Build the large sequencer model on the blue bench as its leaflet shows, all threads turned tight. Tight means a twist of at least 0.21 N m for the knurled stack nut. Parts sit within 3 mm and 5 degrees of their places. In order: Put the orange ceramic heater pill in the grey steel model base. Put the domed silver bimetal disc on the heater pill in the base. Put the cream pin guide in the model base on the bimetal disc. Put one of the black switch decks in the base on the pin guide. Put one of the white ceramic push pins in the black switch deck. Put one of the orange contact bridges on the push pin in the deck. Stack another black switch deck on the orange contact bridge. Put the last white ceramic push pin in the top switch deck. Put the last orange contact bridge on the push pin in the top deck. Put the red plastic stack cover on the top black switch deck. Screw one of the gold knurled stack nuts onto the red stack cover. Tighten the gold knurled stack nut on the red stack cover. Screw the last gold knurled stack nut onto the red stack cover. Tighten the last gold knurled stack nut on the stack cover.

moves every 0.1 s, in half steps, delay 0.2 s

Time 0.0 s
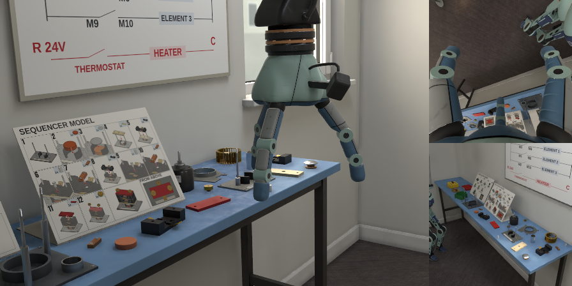C511 R521541409500600500400500506142t500418647i571541647m429541647e452445369

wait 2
B501498501
B502496502
B504495503
B505493505
B506492506
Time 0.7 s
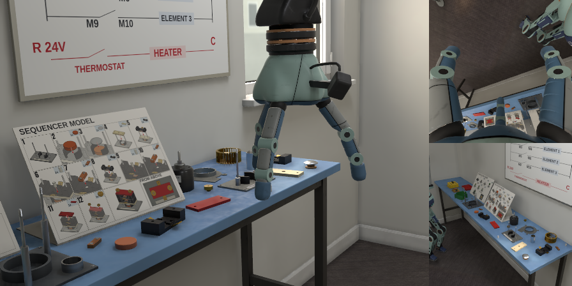C511 R522541411500600500400500505142t500418647i571541647m429541647e453445370

B507490506
B508488507
B509487509
B510485510
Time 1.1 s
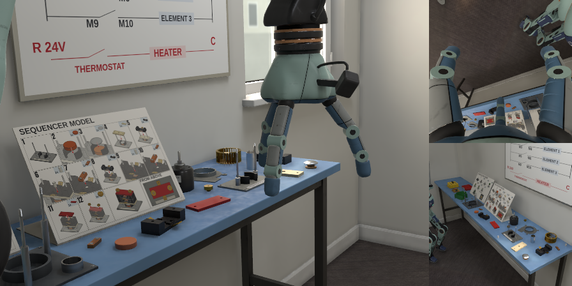C511 R526541415500600500400500503142t500418647i571541647m429541647e457445373

B511483511
B512482512
B514481513
B515479513
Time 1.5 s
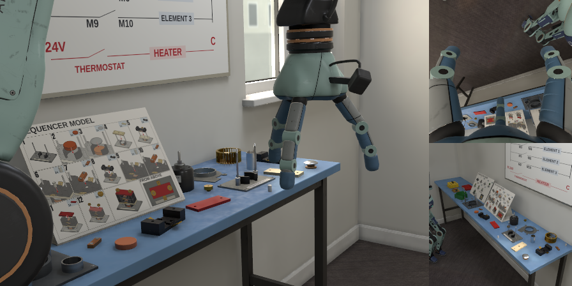C511 R531541422500600500400500500142t500418647i571541647m429541647e464445378

B515478514
B516476515
B517475517
B518474517
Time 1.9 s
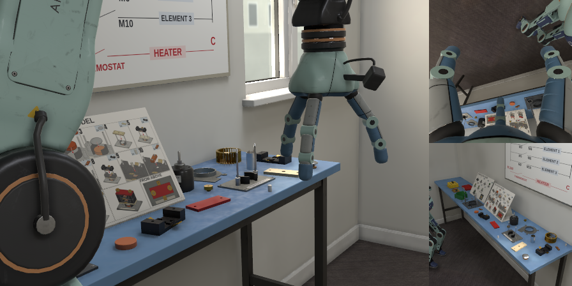C511 R538541433500600500400500495142t500418647i571541647m429541647e472445386

B520472518
B521471519
B521470520
B522469520
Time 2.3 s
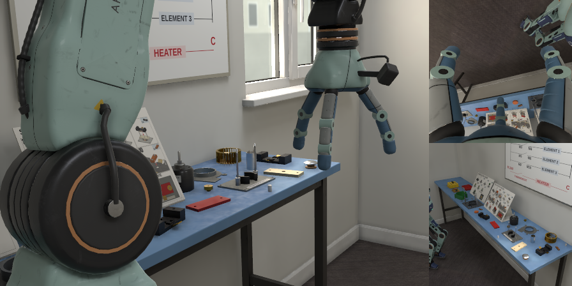C511 R545541446500600500400500490142t500418647i571541647m429541647e483445396

B522468520
B522467521
B524466522
B525465523
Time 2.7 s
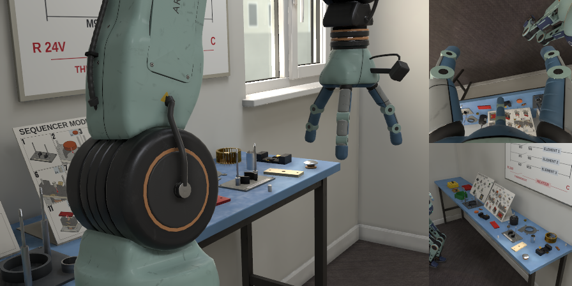C511 R555541464500600500401500483142t500418647i571541647m429541647e494445408

B525465524
B525464524
B526463524
B526462524
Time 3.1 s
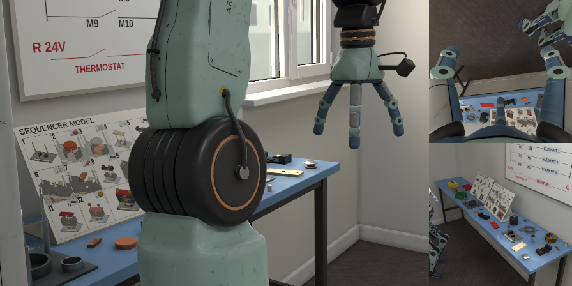C511 R561541481500600500403500477142t500418647i571541647m429541647e506445422

B527462525
B528462525
B527462525
B528460526
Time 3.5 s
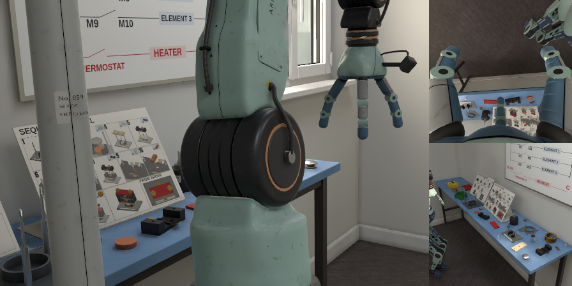C511 R569541501500600500405500469142t500418647i571541647m429541647e518445439

B528459527
B528460526
B529460526
B529460526
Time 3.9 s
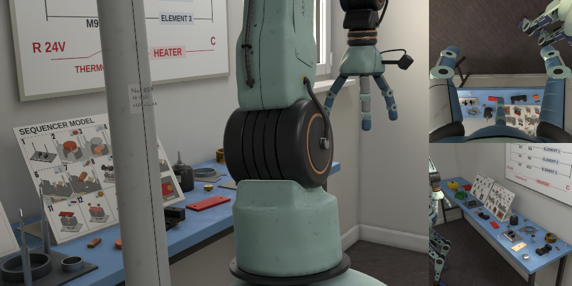C511 R574541523500600500408500462142t500418647i571541647m429541647e529445457

B529460527
B528460526
B528460526
B528459526
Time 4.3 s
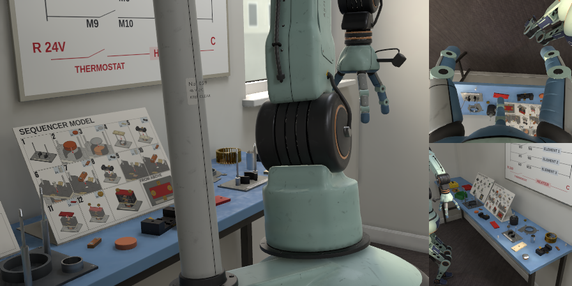C511 R578541546500600500411500455142t500418647i571541647m429541647e538445476

B528460526
B528460526
B528461526
B528461525
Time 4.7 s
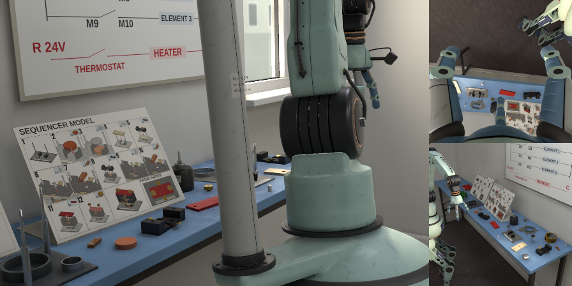C511 R580541568500600500415500448142t500418647i571541647m429541647e546445495

B527462525
B526463525
B526463525
B526463524
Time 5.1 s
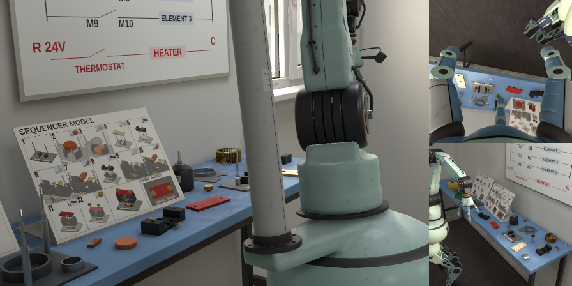C511 R580541590500600500419500441142t500418647i571541647m429541647e552445515

B525464523
B524466522
B523467522
B523468521
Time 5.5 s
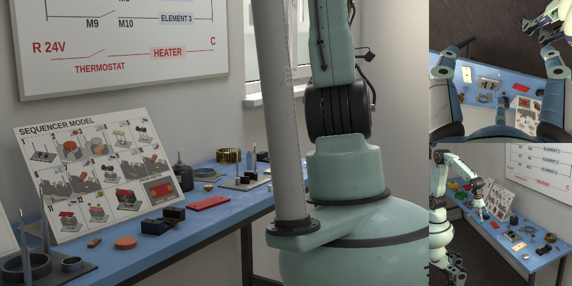C511 R579541610500600500423500436142t500418647i571541647m429541647e556445533

B522468521
B521469520
B520471519
B520472518
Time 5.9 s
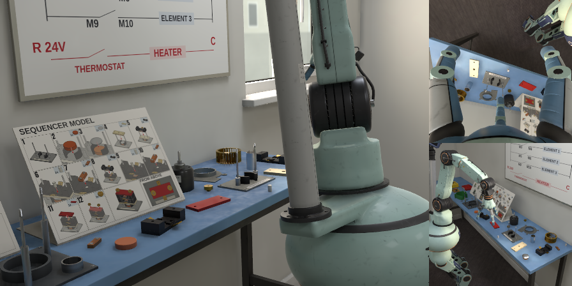C511 R577541628500600500428500431142t500418647i571541647m429541647e558445549

B519473517
B519473517
B517475516
B516477515
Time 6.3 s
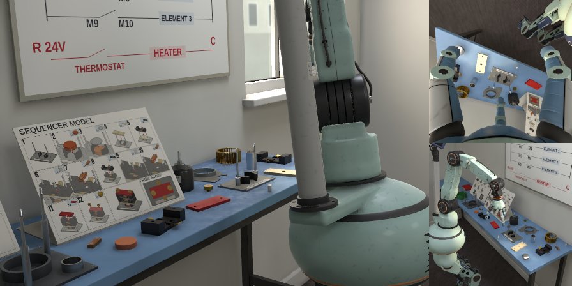C511 R574541643500600500431500427142t500418647i571541647m429541647e560445564

B515479514
B514480513
B513481513
B512482512
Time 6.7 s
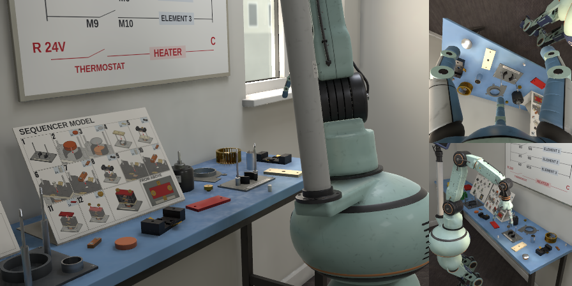C511 R571541655500600500435500424142t500418647i571541647m429541647e560445575

B511484510
B510486509
B509487508
B507489507
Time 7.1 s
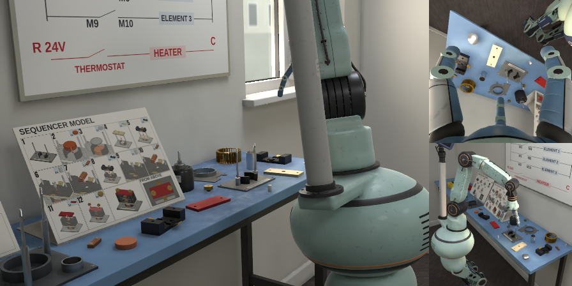C511 R569541664500600500437500422142t500418647i571541647m429541647e560445584

B506490506
B506492506
B504494504
B503495503
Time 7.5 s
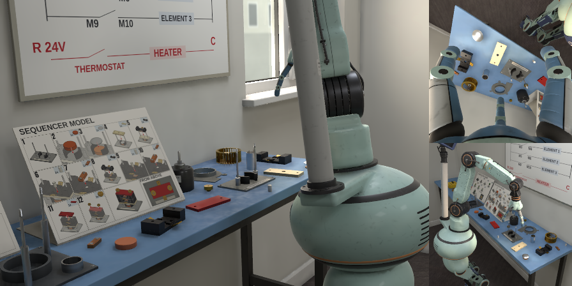C511 R567541669500600500439500421142t500418647i571541647m429541647e560445589

hold
hold
hold
hold
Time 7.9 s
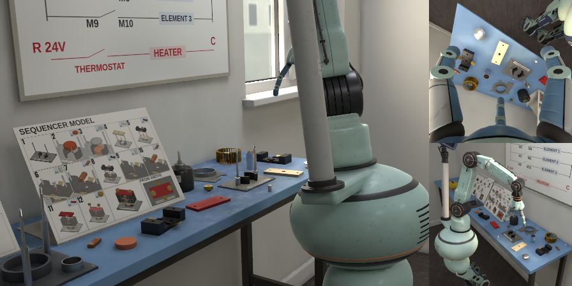C511 R567541671500600500439500421142t500418647i571541647m429541647e560445591

hold
hold
hold
hold
